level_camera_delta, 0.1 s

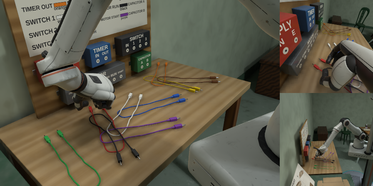R -194 442 736, -28 89 36, 78 0 62, 9, tips 24 45 154, 25 89 156, 9 62 106, -14 57 93, -30 56 85. Base. Camera 497, -2 48 88, 100 4 0

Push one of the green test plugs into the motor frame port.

R498513508501503502501t500500500i500500500m500500500r500500500l500500500 B500500500
